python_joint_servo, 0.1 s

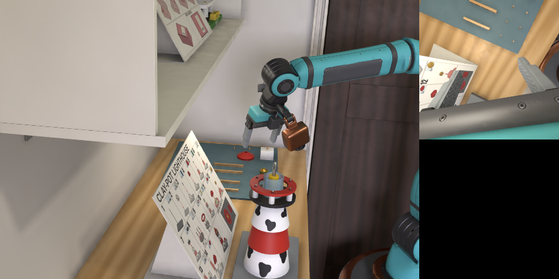R joints -47 -5 103 -19 77 -102, 497 363 994, 30 -15 -94, -46 -89 0, 90. Camera -151 1630 1557, 51 -78 -37, -83 -56 3
arm.servo_j([-0.820, -0.090, 1.796, -0.335, 1.351, -1.781])
arm.gripper.move(0.090)

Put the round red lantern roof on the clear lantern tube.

arm.servo_j([-0.693, -0.115, 1.868, -0.326, 1.239, -1.963])
